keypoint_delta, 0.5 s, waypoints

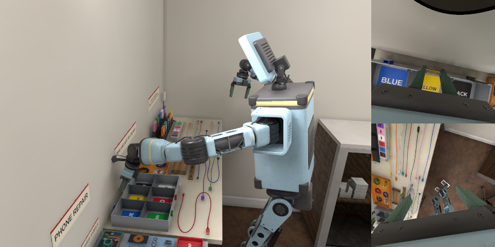R 366 532 1942, -15 98 -9, 91 17 39, 110. L -271 790 1225, -37 93 5, 11 -1 99, 35. Base. Camera 872, 1 35 93, 100 -3 0

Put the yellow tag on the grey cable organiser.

R500500500500499500500499500 L500501500502500515498500486
